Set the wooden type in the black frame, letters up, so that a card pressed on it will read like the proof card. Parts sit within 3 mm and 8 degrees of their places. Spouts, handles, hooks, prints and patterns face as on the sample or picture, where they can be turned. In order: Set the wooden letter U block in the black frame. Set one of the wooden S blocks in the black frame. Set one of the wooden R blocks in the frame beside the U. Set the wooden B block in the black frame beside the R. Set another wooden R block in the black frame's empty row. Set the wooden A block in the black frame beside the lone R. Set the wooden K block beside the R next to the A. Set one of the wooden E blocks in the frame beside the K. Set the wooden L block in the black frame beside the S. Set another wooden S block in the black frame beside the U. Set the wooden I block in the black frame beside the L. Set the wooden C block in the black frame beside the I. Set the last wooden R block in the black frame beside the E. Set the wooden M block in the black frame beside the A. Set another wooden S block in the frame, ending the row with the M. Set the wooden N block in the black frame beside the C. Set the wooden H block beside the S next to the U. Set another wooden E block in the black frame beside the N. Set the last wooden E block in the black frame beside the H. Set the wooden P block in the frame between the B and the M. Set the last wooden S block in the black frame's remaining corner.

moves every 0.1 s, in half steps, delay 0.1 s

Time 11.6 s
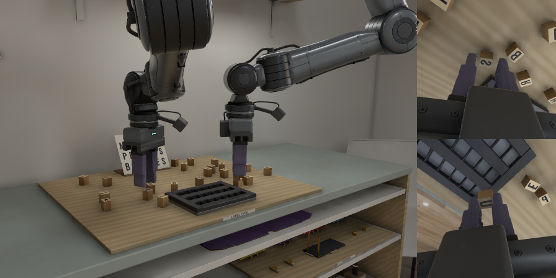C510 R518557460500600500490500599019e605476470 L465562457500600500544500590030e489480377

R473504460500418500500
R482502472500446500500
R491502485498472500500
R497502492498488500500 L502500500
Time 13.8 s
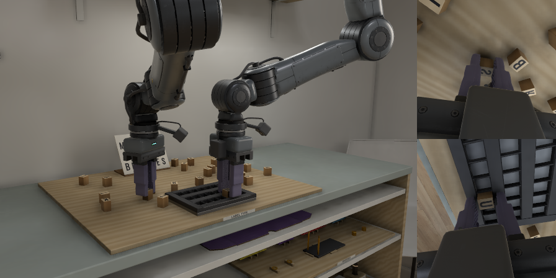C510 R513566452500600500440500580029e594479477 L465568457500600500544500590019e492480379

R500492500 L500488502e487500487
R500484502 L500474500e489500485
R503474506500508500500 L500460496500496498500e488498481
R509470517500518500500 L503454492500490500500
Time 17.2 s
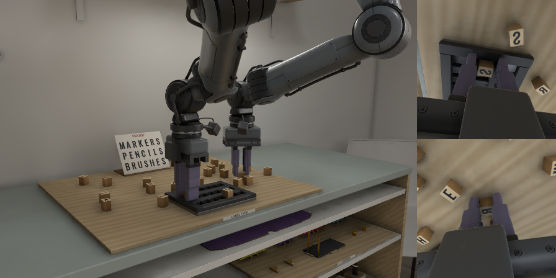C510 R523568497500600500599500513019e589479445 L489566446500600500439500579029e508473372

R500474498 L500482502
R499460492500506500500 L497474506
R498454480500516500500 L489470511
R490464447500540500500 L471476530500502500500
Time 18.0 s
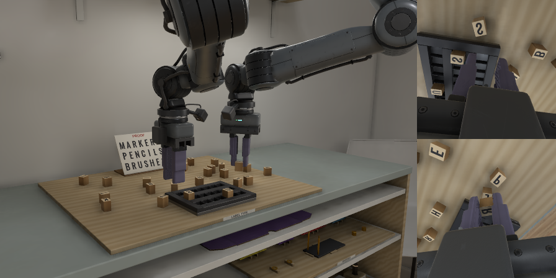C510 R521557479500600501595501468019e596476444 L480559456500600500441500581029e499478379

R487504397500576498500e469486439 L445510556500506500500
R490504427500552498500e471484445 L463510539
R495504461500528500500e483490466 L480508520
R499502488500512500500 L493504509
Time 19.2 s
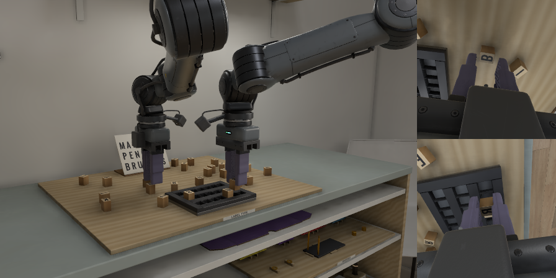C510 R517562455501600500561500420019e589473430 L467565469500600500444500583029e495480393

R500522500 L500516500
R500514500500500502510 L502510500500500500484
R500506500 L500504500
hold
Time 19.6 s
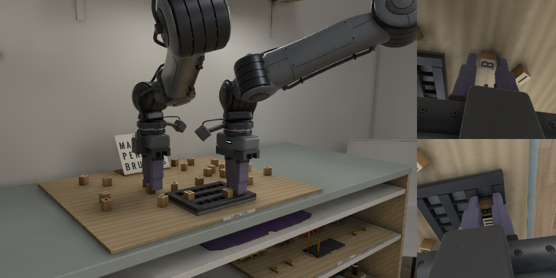C510 R517566455500600500561500420019e588472428 L468568468500600500444500583029e495480393

hold
R500500500
hold
hold
Le489502491
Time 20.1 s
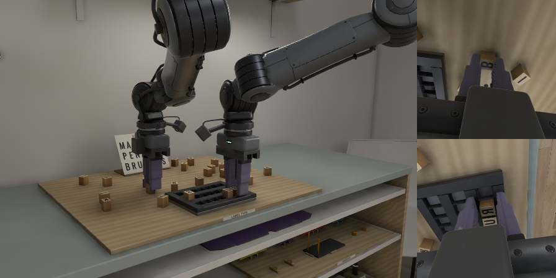C510 R517566455500600500561500421029e588472428 L467568468500600500444500583019e495480394

L500500500500500500490e479504484
Le479506484
R500492500 L500488500
R500484500 L502474500
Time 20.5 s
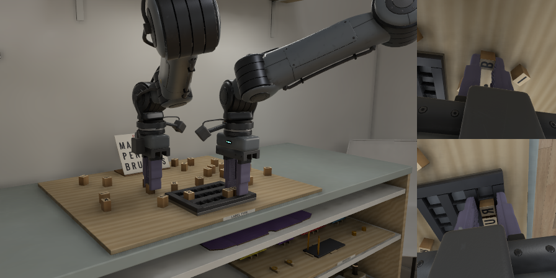C510 R517566455500600500561500420029e588472428 L467568468500600500444500583019e492481391

R499476508500494500500 L500462500
R500470520500486500500 L498454500
R500474548500466498500 L500462498
R497486580500444498500 L505478490
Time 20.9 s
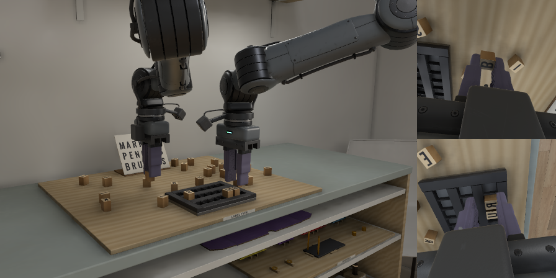C510 R517560458500600500567500426029e590473431 L467559468500600500444500583019e488482388

R493494602500426500500 L514492479500498500500
R489498605500418500500 L523498466
R481500603500414500500 L534500459500498500500
R470500598500414500500 L545500462500498500500
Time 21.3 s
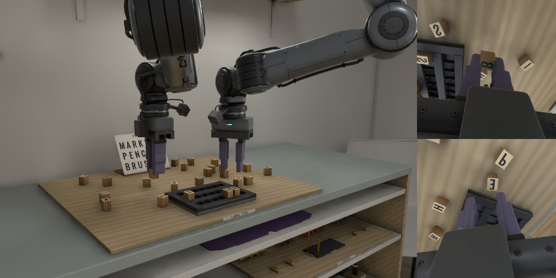C510 R515559480500600500597500474029e592478446 L471557463500600500443500582019e487481382

R464500593500414500500 L557502469500498500500
R459498587500416500500 L566502474500498500500e500494474
R451498580500416502500 L576500482
R441500575498414502500 L585500489500498500500
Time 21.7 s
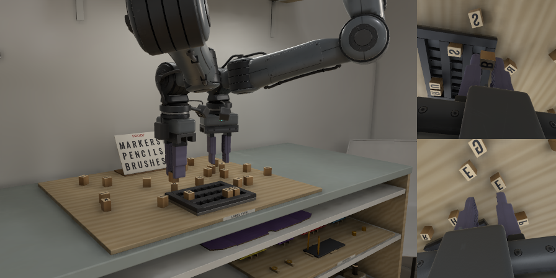C510 R507559500500600500592499539029e584481456 L485557456500600500442500581019e488480375

R434502571500414500500 L598500498498496500500
R428504566500414500500 L606502505
R427508558500420500500 L607502513500498498500
R428510546500428500500 L605504515500498498500
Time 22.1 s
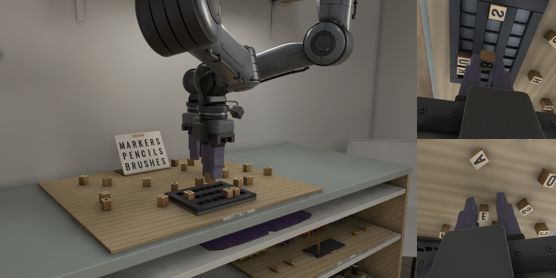C510 R492560516500600500549500587029e569483469 L506557456499600500440500580019e491480378

R447510530500450500500 L577502511
R470508518500472502500 L544502508
R488506503500488502500 L518502504
R496502500
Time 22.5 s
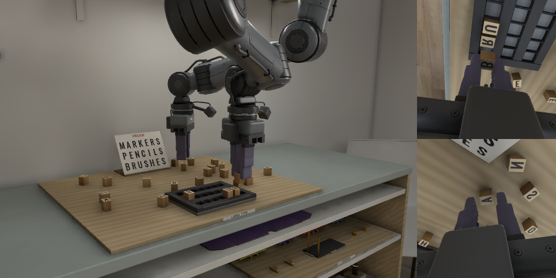C510 R482562522500600500518500598029e558480480 L521558458500600500439500580019e500478384

hold
L500500500
hold
L500512500
L500524500e506498495
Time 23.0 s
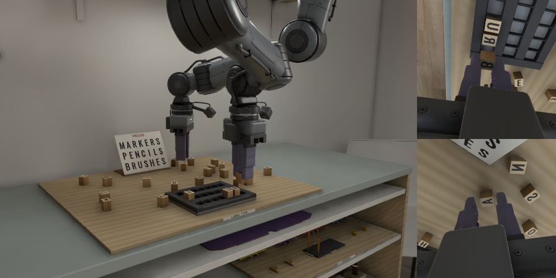C510 R482562521500600500517500598029e558480481 L521558458500600500440500580019e501478384

L500530500e508496495
L500530500e510496497
L500524500502498500500e504498498
L500516498502500500510e496502498
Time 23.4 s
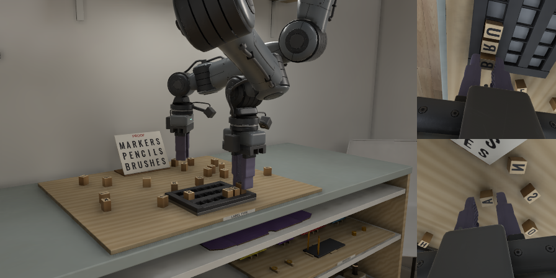C510 R482562521500600500518500598029e558480481 L521565458500600500439500579019e503477384

L498508500500500500500e496502498
hold
L500500500
hold
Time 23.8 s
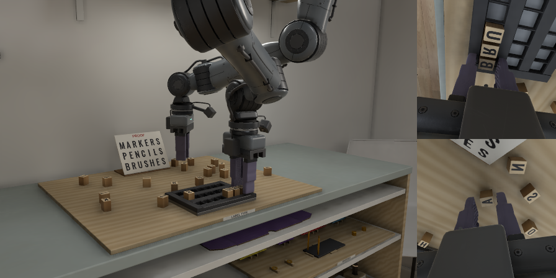C510 R482562522500600500518500598029e558480481 L521566458500600500439500579029e502478384

L500492500
L500482500
L492474503500504500500
L481470506500508500500
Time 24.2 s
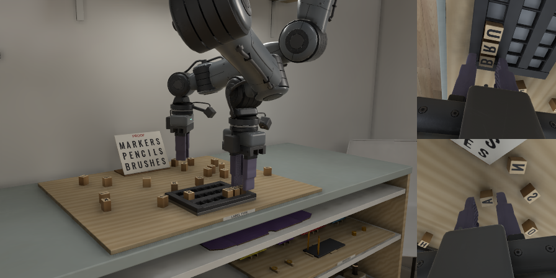C510 R482562521500600500518500598029e558480481 L521564458500600500439500580029e502478383

L451476514500518500500
L418486523500530500500
L391496531500538500500
L383504534500542500500
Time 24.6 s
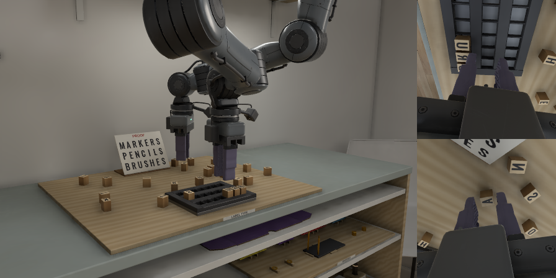C510 R482562521500600500518500598029e558480481 L507559462500600500454500589029e493480383

L387510533500542500500
L397512529500538500500
L428510520500526500500
L461508511500514500500
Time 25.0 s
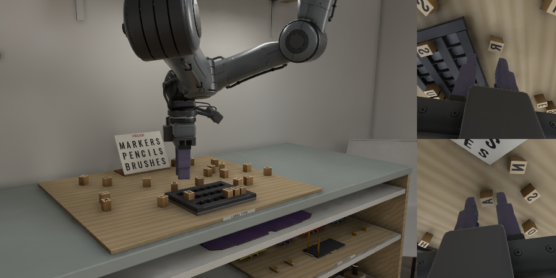C510 R482562522500600500518500598029e558480481 L483561469500600500482500598029e485482385

L486506505
L496502502502502500500
hold
hold
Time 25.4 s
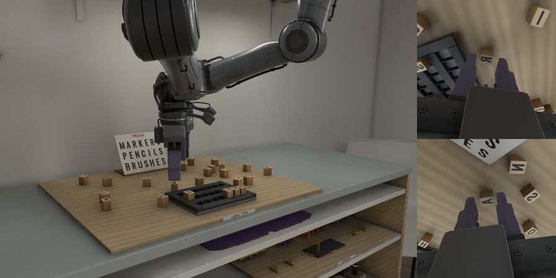C510 R482562521500600500518500598029e558480481 L480562470500600500487500599029e485482386

L500510500
L500520500498498500500
L502522500
L500520500
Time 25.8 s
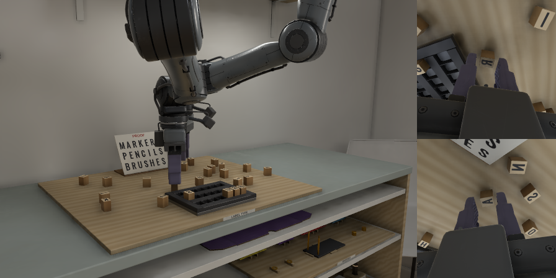C510 R482562521500600500518500598029e558480481 L480565470500600500486500599029e486482386

L500516500
L500510500502500500484
hold
hold
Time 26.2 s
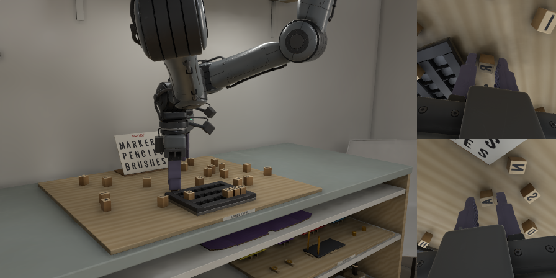C510 R482562522500600500518500598029e558480481 L480568470500600500486500599029e488482388

hold
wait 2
L500498500
L500486500500500500490
L500472500
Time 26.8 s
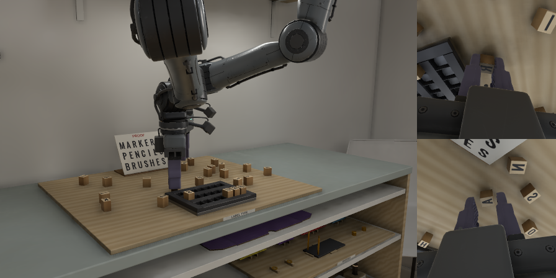C510 R482562521500600500518500598029e558480481 L480567470500600500486500599019e488482387

L502460500498508500500
L504454500498520500500
L510466497500544500500
L518482496500568500500
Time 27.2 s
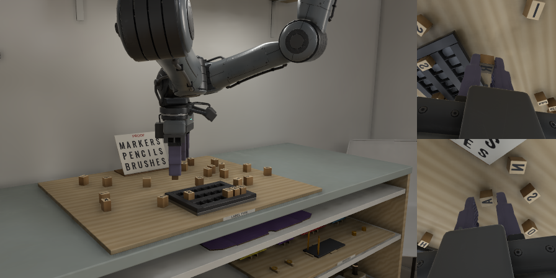C510 R482562522500600500518500598029e558480481 L481559470500600500498500600019e483482385

L524492496500586500500
L524496498500594500500
L526500496500596500500
L526500496500596498500
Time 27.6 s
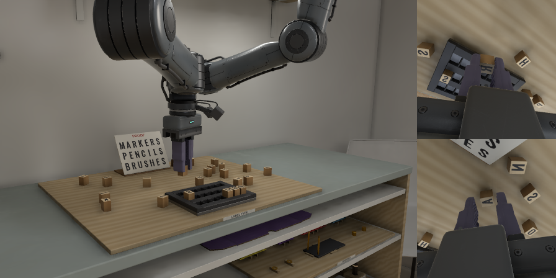C510 R482562521500600500518500598029e558480481 L486557469499600500560500580019e476482382

L526500496500596498500
L527500494500598500500
L525500494500598500500
L524500496500596500500
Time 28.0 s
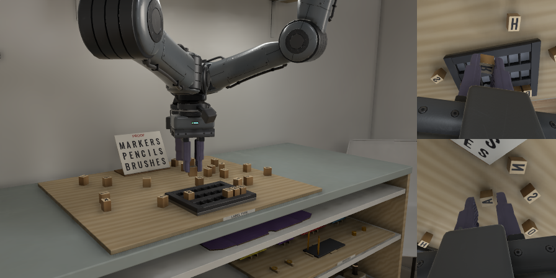C510 R482562521500600500518500598029e558480481 L492557468499600500599500517019e472482382

L526502496500596500500
L526504496498596500500
L524502498498588498500
L522502498500578498500e486500521
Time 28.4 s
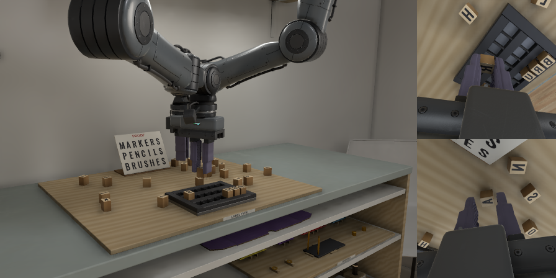C510 R482562521500600500518500598029e558480481 L498557467500600500584500446019e468482384

L512504497500554500500
L504504498500528500500
hold
L502500498
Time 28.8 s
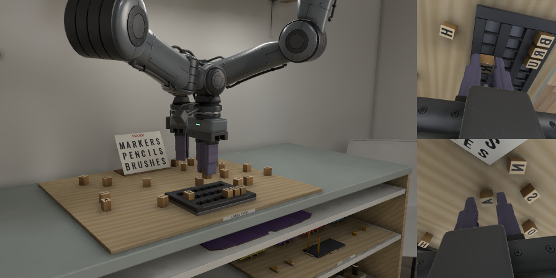C510 R482562521500600500518500598029e558480481 L500558467500600500561500421019e465482388

L500500500500500500500
L500500500
R500502500 L500502500
R500510500 L500514500
R500518500500498500500 L500526500
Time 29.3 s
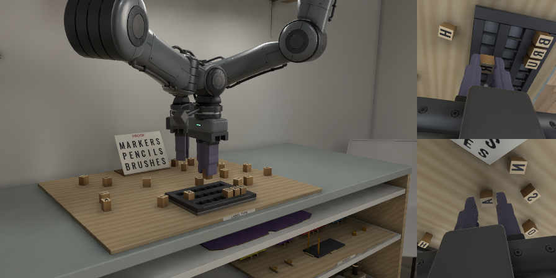C510 R482563521500600500518500598029e558480481 L501559467500600500561500421019e465482388

R500520500 L500530500
R500520500 L500530500
R500516500 L500522500
R498510500500500500484 L500512502500500500510
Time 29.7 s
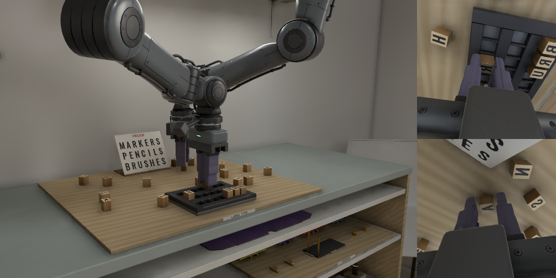C510 R482567521500600500517500599029e557480482 L500565466500600500561500421019e463482391

hold
L500500500
hold
hold
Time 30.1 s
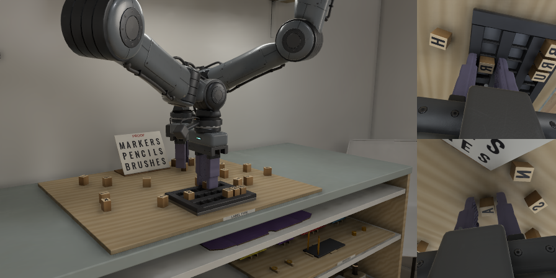C510 R482568521500600500517500599026e556480482 L500566467500600500561500421029e463482391

hold
R500498500
R500486500 L500492500
R502472500500502500490 L498482500
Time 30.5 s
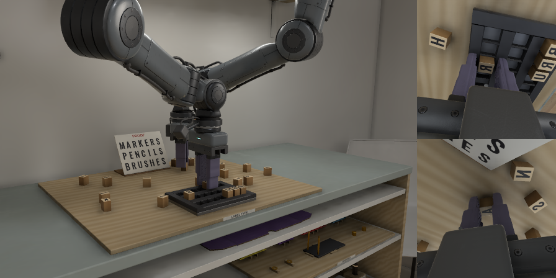C510 R482567521500600500517500599019e556480482 L500566467500600500561500421029e463482391

R504460494500508500500 L494472497
R507454485500518500500 L485470491
R515466463500544500500 L464478479500502500500
R525482444500572500500 L440488469500504500500
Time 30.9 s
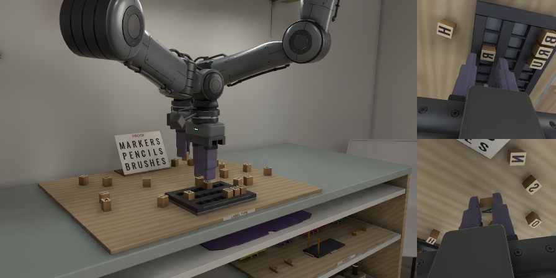C510 R483558519500600500528500596019e559481478 L498560465500600500560500420029e464482388

R530494430500590500500 L425496460498504500500
R534500425500596500500 L419500457498504500500
R537500423500600500500 L417500457500504500500
R537500423500600498500 L417500457500504500500
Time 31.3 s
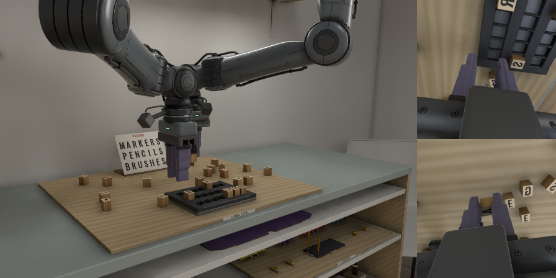C510 R490557504499600500583500556019e569483466 L481559457500600500558500419029e461481377

R536502425498600498500 L417500459500504500500
R536502425500600500500 L419502459500504502500
R535502423500600500500 L419504457500504502500
R534502425500600500500 L419506457500504500500
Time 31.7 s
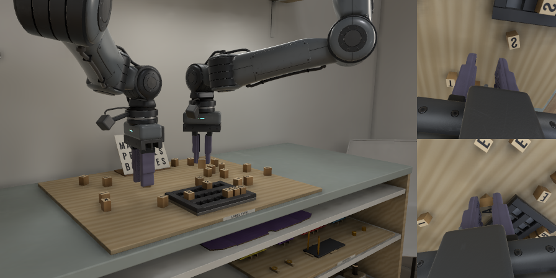C510 R498557486500600500598500482019e577482457 L463559447500600500555500417029e458478367

R532504430500594500500 L423510459
R529504438500580498500e512490457 L433512466500502500500
R519504460500554498500e506492472 L454510478500502500500
R511504483500528500500 L477508490
